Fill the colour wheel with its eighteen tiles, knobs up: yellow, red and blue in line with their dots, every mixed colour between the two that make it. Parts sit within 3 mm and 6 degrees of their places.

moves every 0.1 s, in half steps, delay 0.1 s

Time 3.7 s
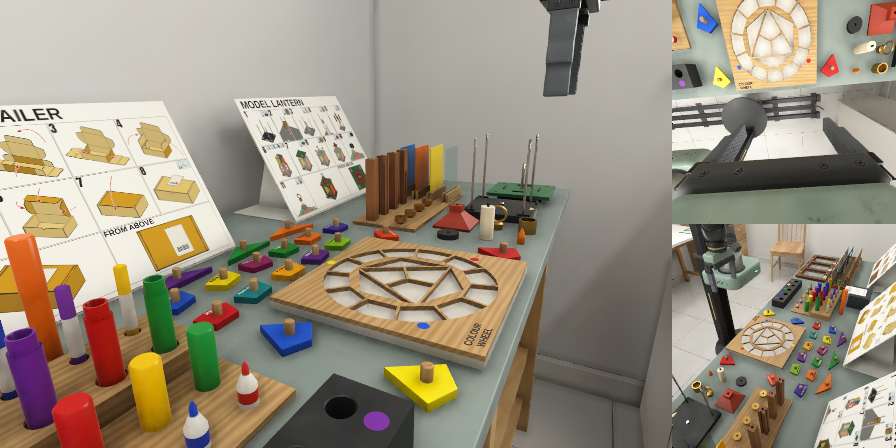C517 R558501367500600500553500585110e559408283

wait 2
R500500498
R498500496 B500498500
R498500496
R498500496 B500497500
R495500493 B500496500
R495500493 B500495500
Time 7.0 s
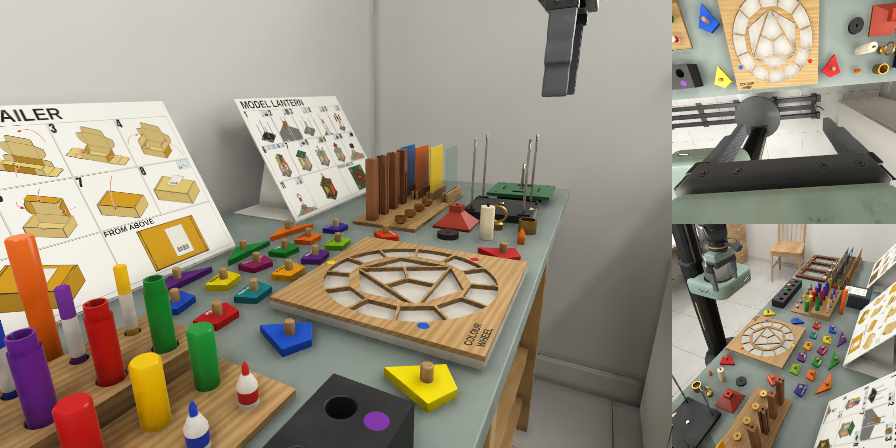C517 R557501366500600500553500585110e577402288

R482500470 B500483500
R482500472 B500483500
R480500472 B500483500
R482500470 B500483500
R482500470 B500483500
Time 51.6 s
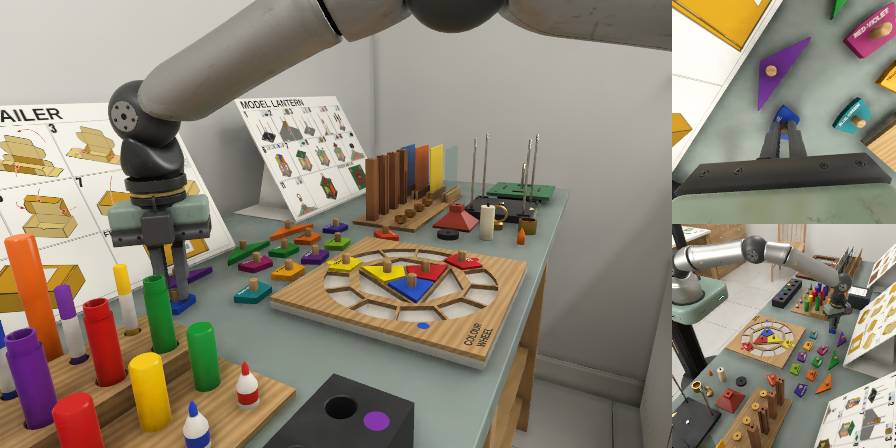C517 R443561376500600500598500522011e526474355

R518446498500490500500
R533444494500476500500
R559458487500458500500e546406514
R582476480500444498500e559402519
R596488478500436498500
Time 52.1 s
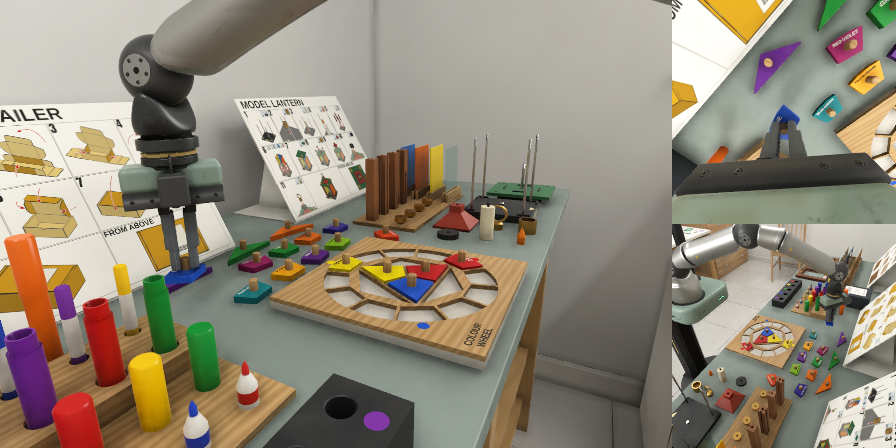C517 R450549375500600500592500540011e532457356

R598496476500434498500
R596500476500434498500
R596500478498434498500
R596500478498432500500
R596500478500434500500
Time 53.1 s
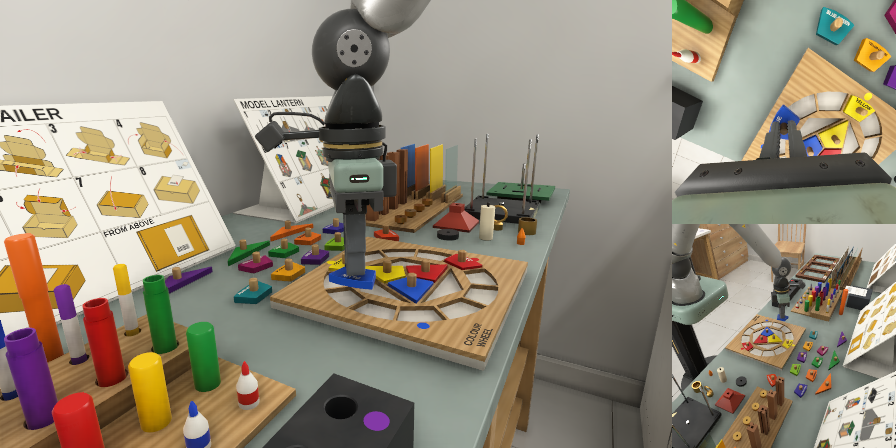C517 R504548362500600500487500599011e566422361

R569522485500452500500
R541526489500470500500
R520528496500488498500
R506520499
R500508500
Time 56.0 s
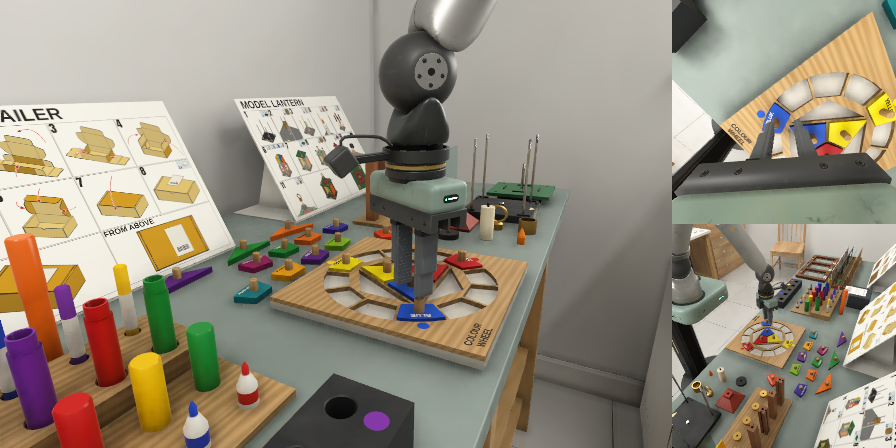C517 R517553364500600500456500590028e571421366

R453498591499526506500
R453500593499526504500
R453500593499526506500
R453500593499526506500
R453500593501524506500
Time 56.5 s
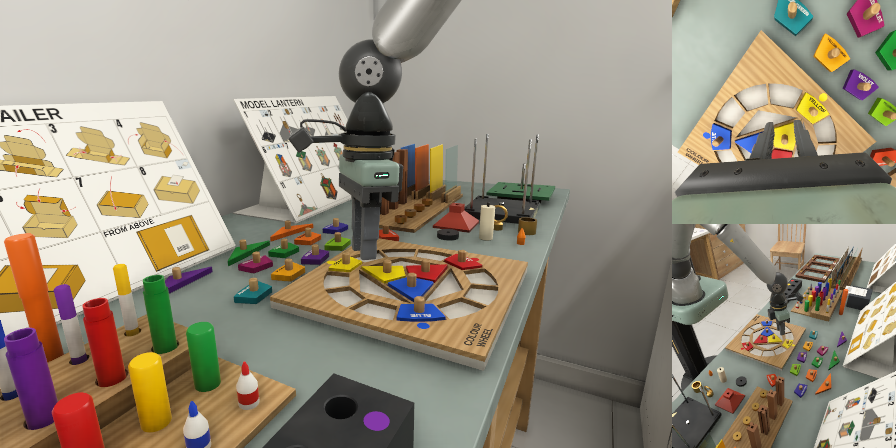C517 R504552388494600498478500598028e571429377

R453502593501524506500
R451500593501526508500e489546538
R451500595501526508500
R453500595501526506500
R453500593501526506500
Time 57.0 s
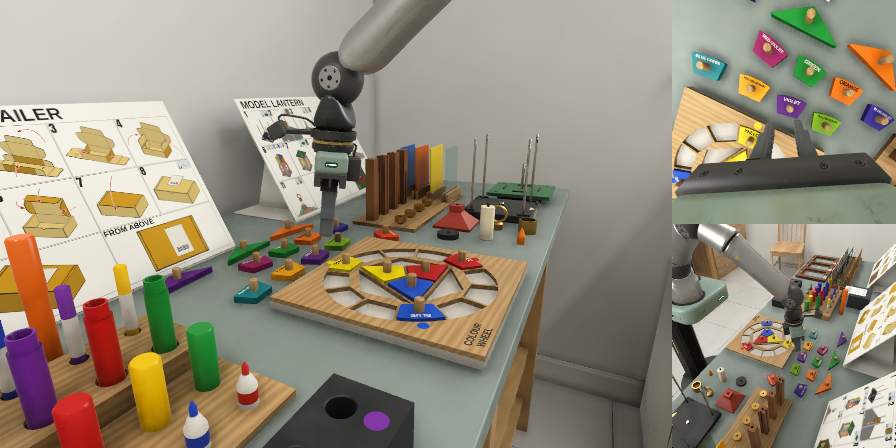C517 R491552415488599500503500600028e567442387

R451500593503524508500
R451500593503524508500
R453500593503526506500
R458504586503524506500
R461508573503520506500
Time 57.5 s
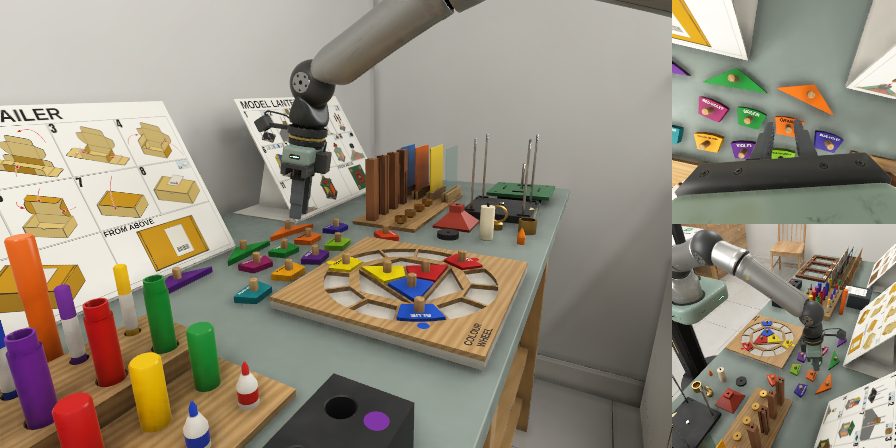C517 R478552441483599504527500596028e558460393

R473514554502514504500
R484518530502508504500
R492512515502504502500
R497504504
hold
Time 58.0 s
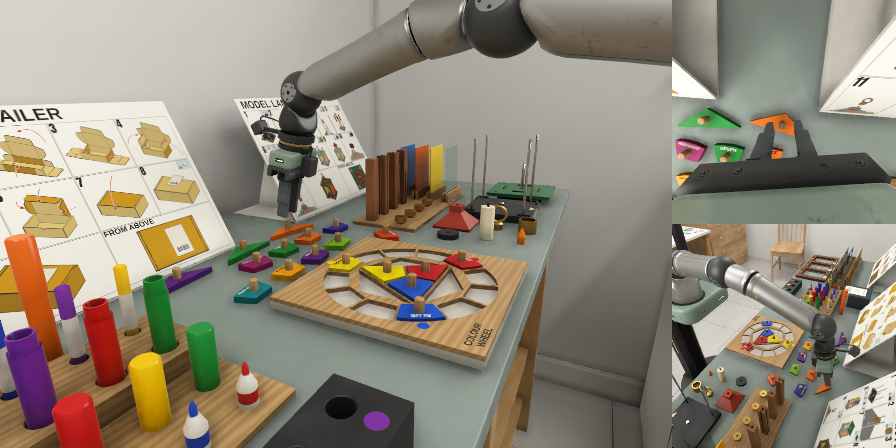C517 R471555454481598508539500592028e551478394

hold
hold
hold
R502512498
R501522496
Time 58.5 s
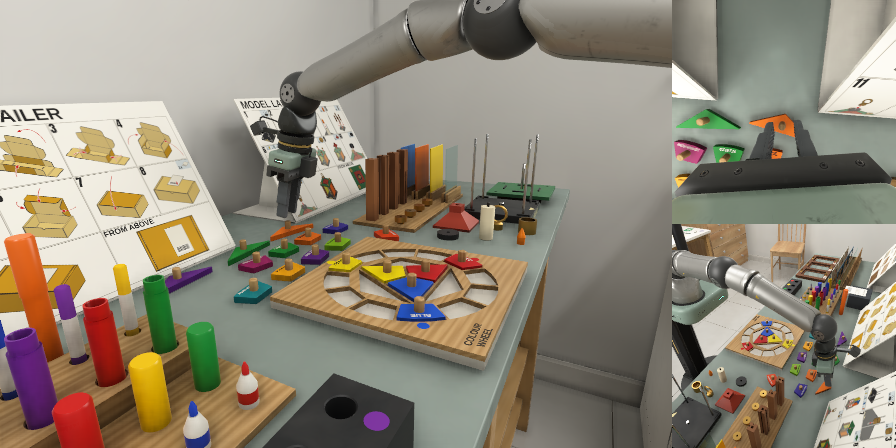C517 R471555454481598508538500592028e551477394

R501526496
R500522498
R500514500
R500506500
hold
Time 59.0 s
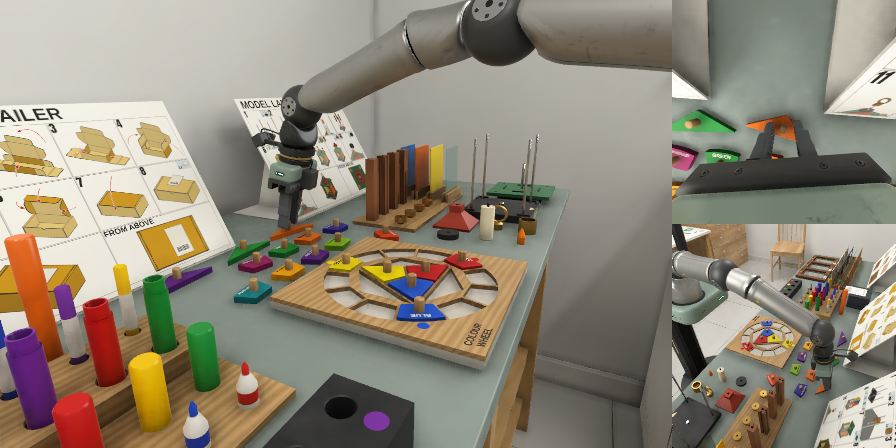C517 R471561453481598508538500592028e551479394

R500502500500500500472
hold
hold
hold
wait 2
R500480500
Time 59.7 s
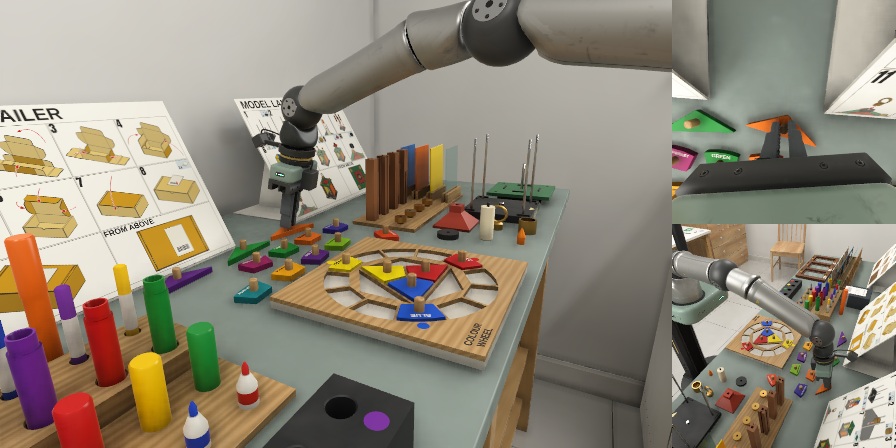C517 R471561453481598508538500592011e551479394

R502458498
R516444482500508500500
R532442464498516500500
R550456445500524500500
R564480431500530500500
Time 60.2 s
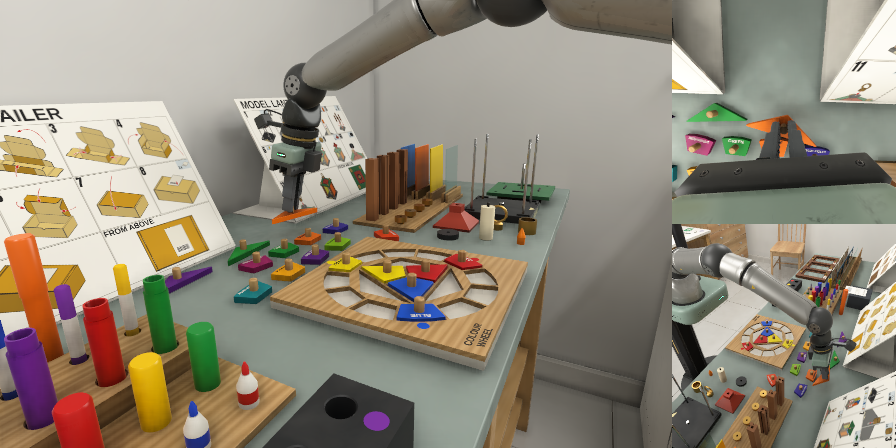C517 R475550449481598509544500590011e556465393

R569494423498532500500e538400463
R571500423498534498500e531416458
R571502423498534498500
R569500423500532498500
R569500423500532498500
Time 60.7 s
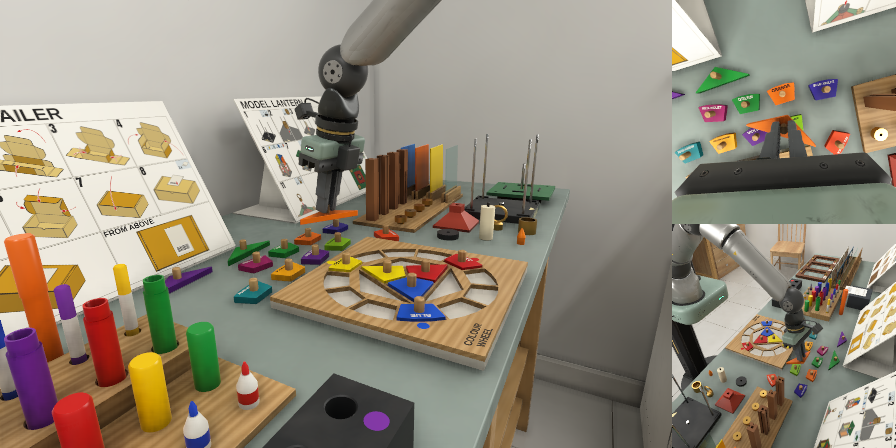C517 R494547428484598515570500572011e565437381

R569500423498532498500
R571500423498534498500
R567504423500534498500
R560512430500530498500
R551522443500524500500
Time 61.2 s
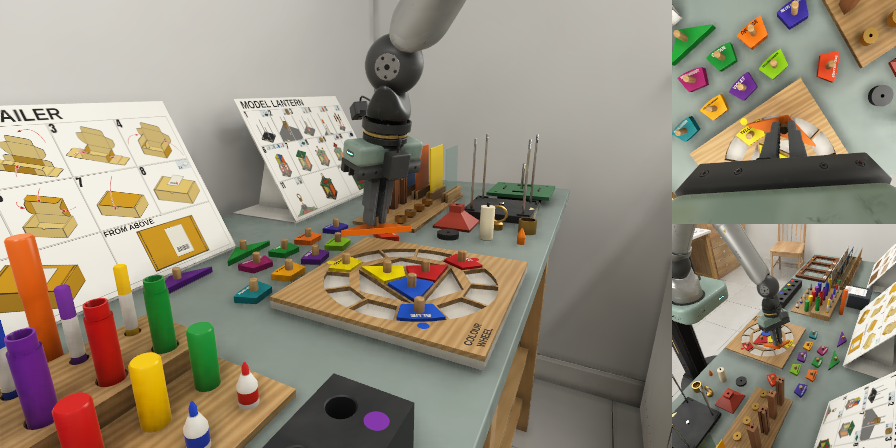C517 R513548407490598519589500546011e568422363

R532528466500514500500
R514530484500506498500
R505520495
R502508498
hold
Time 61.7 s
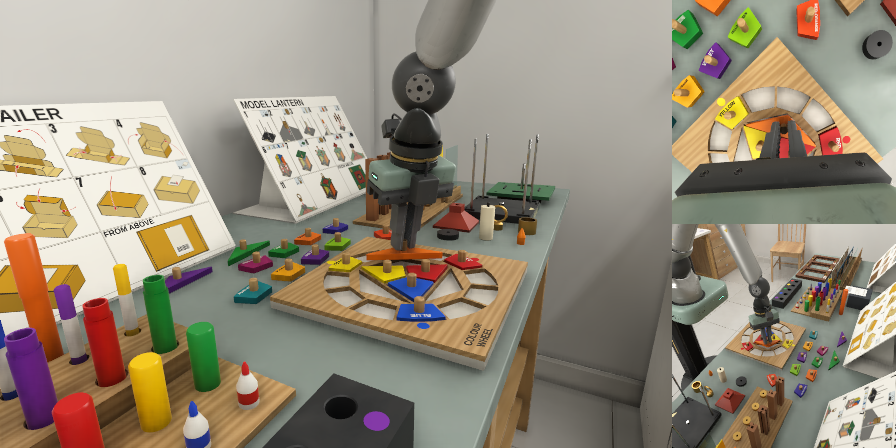C517 R521554398493598520594500534011e565421357

hold
hold
R498504500
R498510500
R500510500500502500500
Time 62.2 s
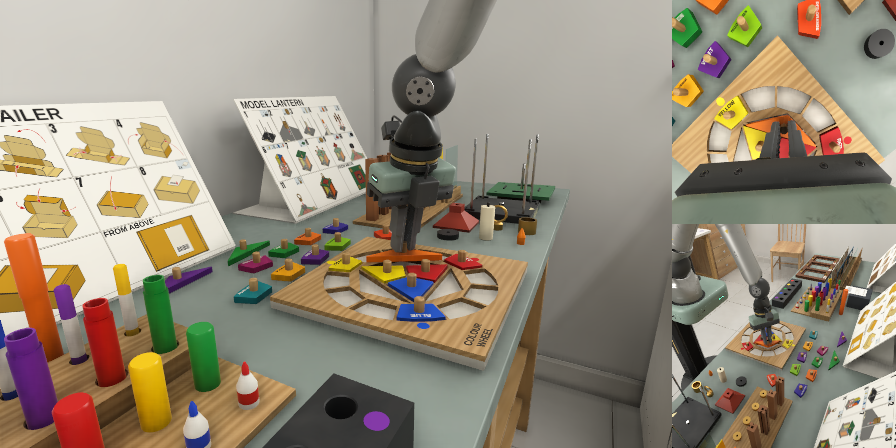C517 R521555398493598520594500534011e564421357

R500510500
R500510500
R500510500
R500506500
hold
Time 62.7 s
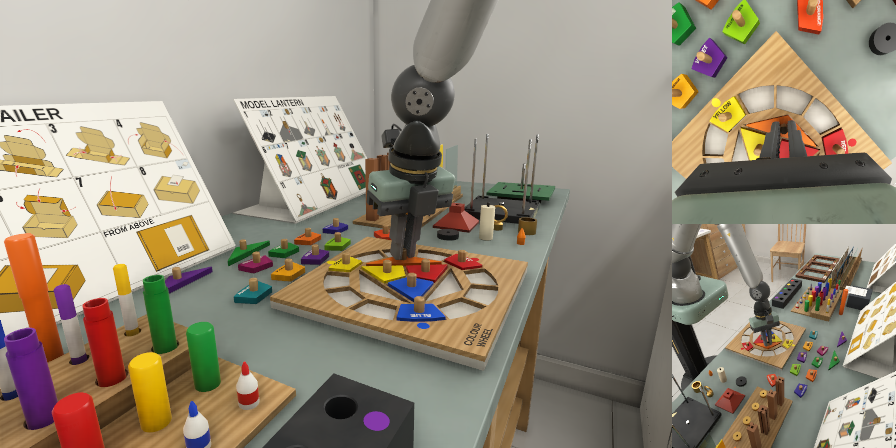C517 R521558398493598520594500533011e562423358

hold
R500500500500500500517
hold
hold
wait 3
R494482503500498500500
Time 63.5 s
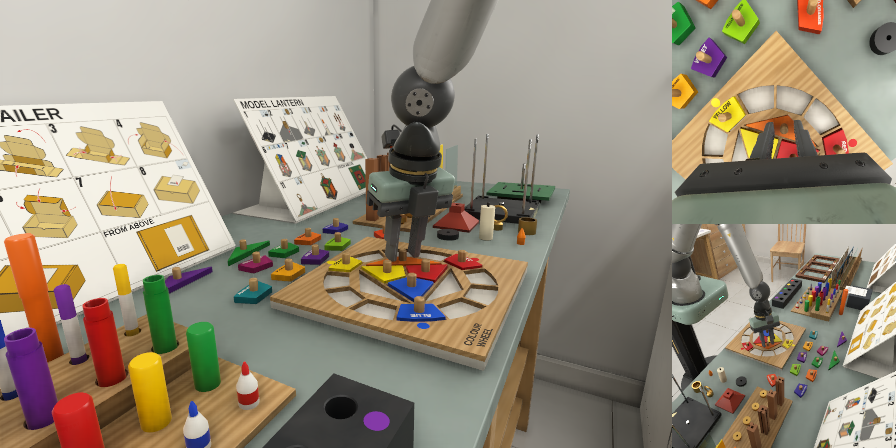C517 R521558398493598520594500533028e562423358

R483468508500496500500
R454470520498490500500
R425484530496484499500
R410494538496482499500
R406498538498480498500
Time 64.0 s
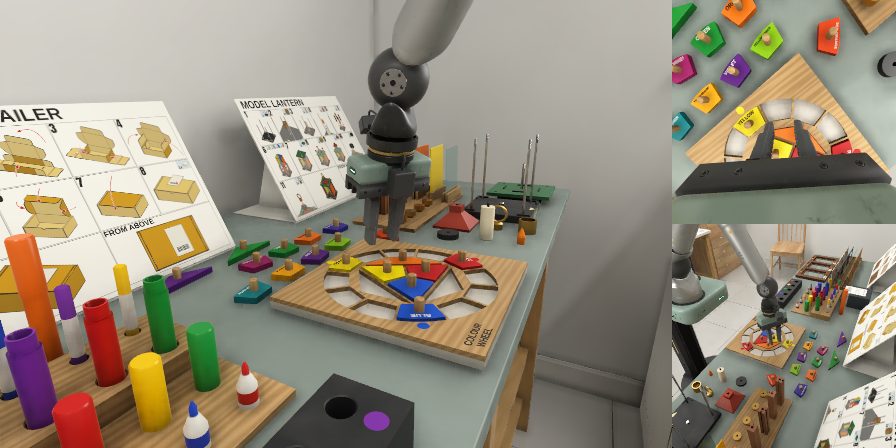C517 R511552402492598518591500541028e563424361

R404500538498480498500e470554546
R402500539496480501500e470560546
R405500542496480501500e465566539
R404500540498480498500e460574533
R402500541498480498500e455582530
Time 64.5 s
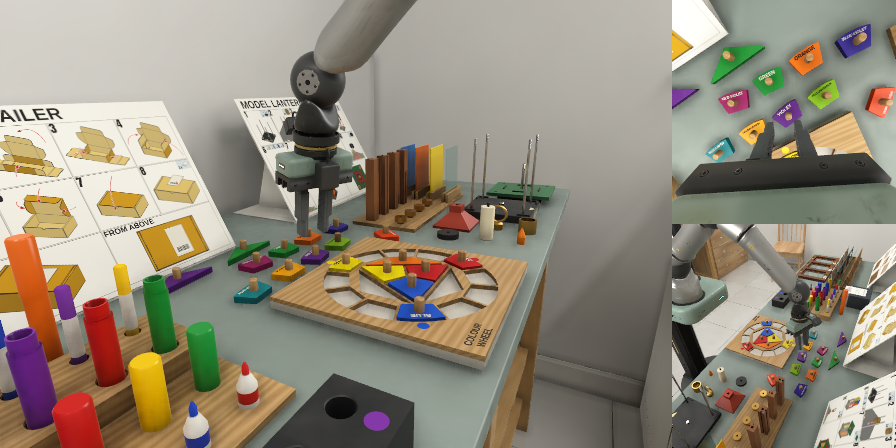C517 R484552413491599513582500557028e554440373

R404502540498480500500e453592524
R410504538498482500500e452602516
R419508532500484500500e453610510
R444512523500488500500e464592503
R468516514500494500500
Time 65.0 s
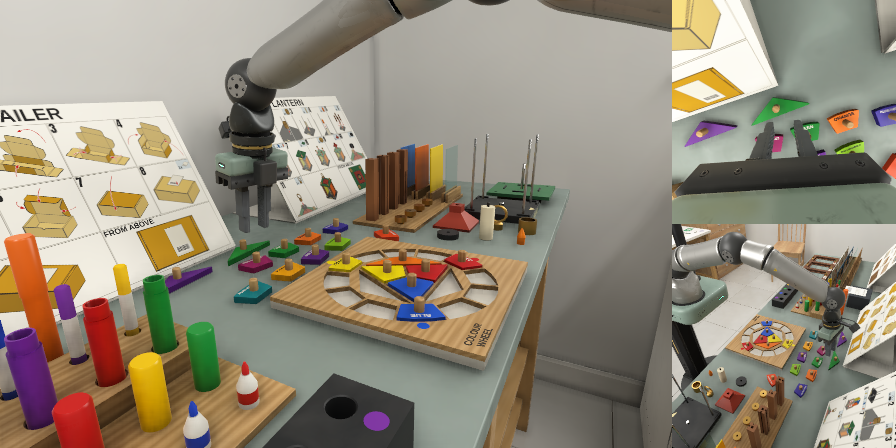C517 R459553423491599508570500571028e541467379

R485510506
R494506503
hold
hold
R500500500
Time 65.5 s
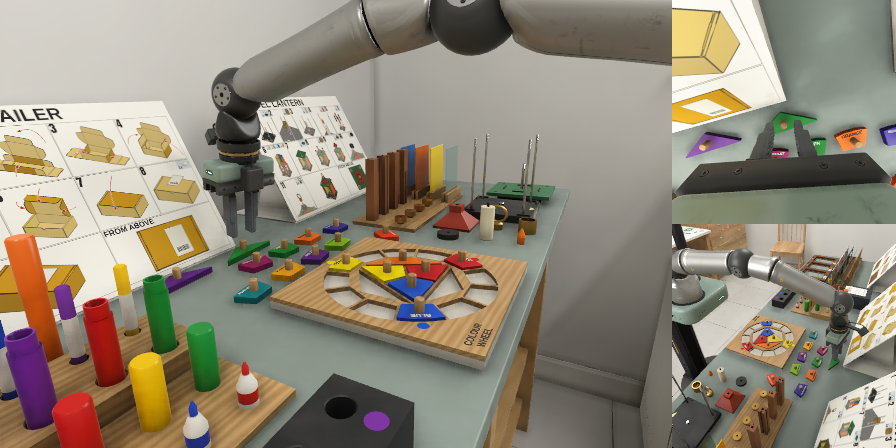C517 R455555425491599508568500573028e537477378

hold
R500502500
R502512500
R502520500
R502524500
R500522498
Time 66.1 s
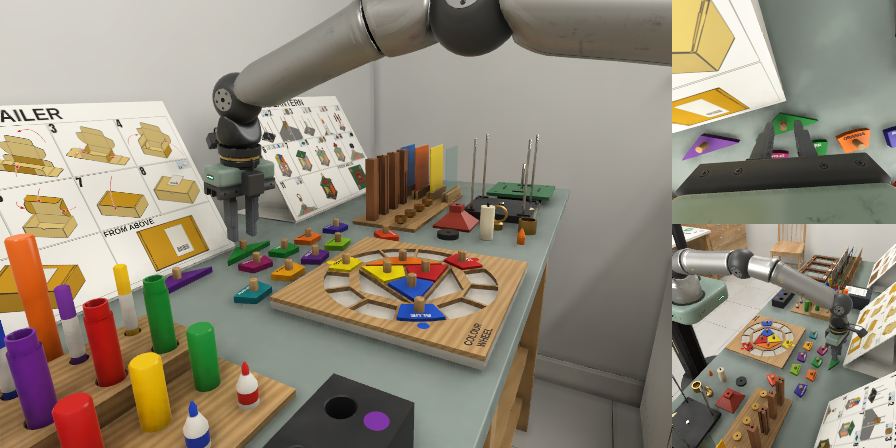C517 R455558425491599508568500573028e537478378

R500514500
R500506500
R500502500
hold
hold
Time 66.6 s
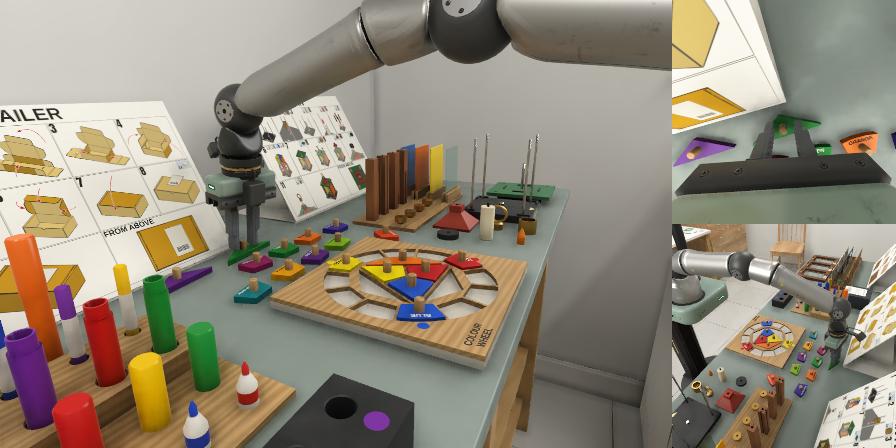C517 R455561425491599508568500573028e537479379

R500500500500500500472
hold
hold
hold
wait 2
R500482500
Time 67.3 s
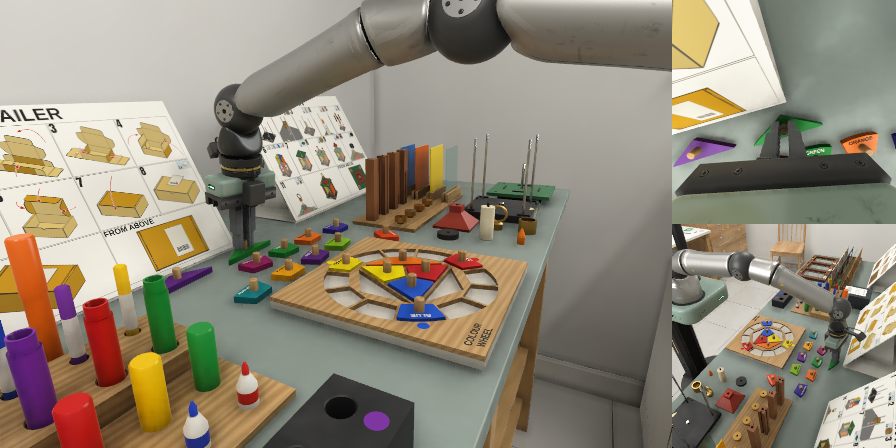C517 R455561425491599508568500573011e537479379

R502460498500498500500
R514444486500492500500
R531442472500484500500
R547456458500474500500
R558478446500468500500
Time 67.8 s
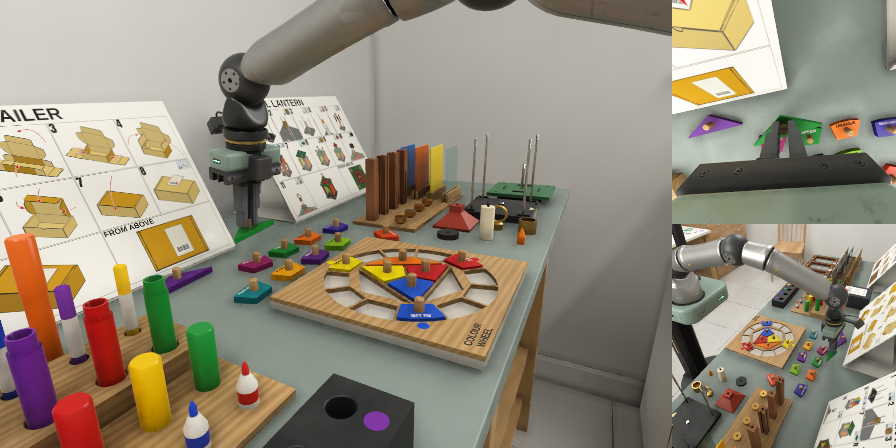C517 R460549421490599508561500579011e541465378

R561492442500466498500
R563498440498466498500
R563500442498466498500
R563500444500466500500e548446500
R563500442500466500500
